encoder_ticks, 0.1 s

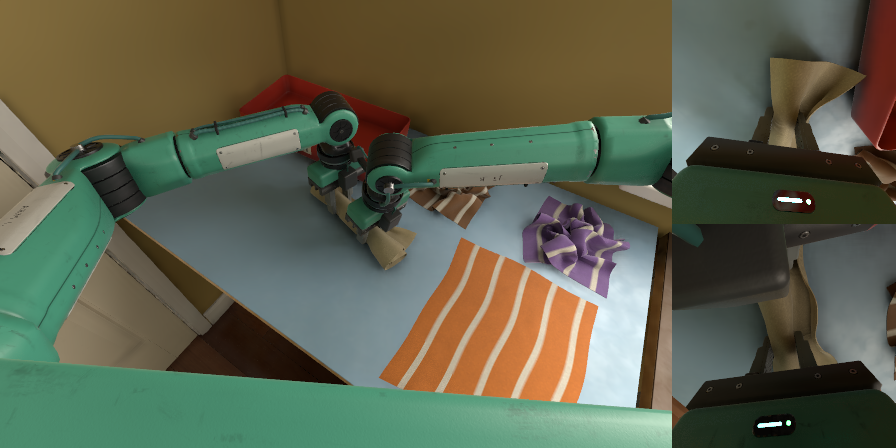R joints 86 26 -104 109 -104 72 -136, 510 -37 19, 8 7 -99, 67 -74 0, 31. L joints 69 21 -80 89 76 -90 -72, 583 30 18, -8 -7 -99, 66 -75 0, 31. Torso joints 551. Base. Head 4 54. Camera 129 5 572, 58 4 -81, 7 -100 0
3027,2341,860,3290,869,2863,505,31,2839,2286,1139,3060,2917,1020,1227,31,551,0,0,2048,2095,2662

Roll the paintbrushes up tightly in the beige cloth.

3027,2340,861,3289,870,2863,505,28,2840,2286,1140,3061,2918,1019,1226,28,551,0,0,2048,2095,2662
